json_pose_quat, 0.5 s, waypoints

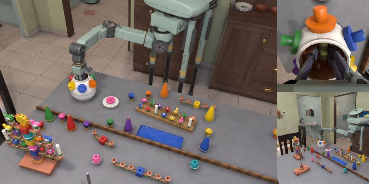R 744 -223 98, 0 0 -100, 96 26 0, 26. Base. Camera 1468 773 1085, -60 -45 -66, -63 78 3
{"arm": {"position": [0.744, -0.223, 0.098], "rotation": [0.002, -0.607, -0.795, 0.000], "gripper": 0.026}, "base": [0.000, 0.000, 0.000]}

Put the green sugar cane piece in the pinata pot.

{"arm": {"position": [0.743, -0.223, 0.114], "rotation": [0.001, -0.607, -0.794, 0.001], "gripper": 0.032}}
